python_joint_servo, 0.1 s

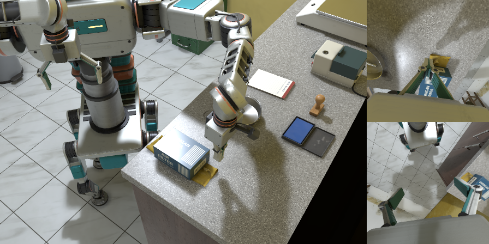R joints 133 10 -92 95 -90 112 -132, 419 7 224, 0 0 -100, 0 100 0, 144. L joints 109 46 -98 67 -118 120 24, 646 418 70, -7 -6 -100, 68 -73 0, 0. Torso joints 236. Camera 1320 269 993, -67 5 -74, 13 99 -5
right.servo_j([2.314, 0.182, -1.598, 1.655, -1.574, 1.963, -2.309])
right.gripper.move(0.144)
left.servo_j([1.903, 0.795, -1.712, 1.173, -2.066, 2.099, 0.417])
left.gripper.move(0.000)
torso.move(0.236)

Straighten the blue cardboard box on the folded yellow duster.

right.servo_j([2.315, 0.183, -1.598, 1.656, -1.574, 1.963, -2.308])
left.servo_j([1.960, 0.796, -1.710, 1.245, -2.078, 2.144, 0.464])
left.gripper.move(0.040)
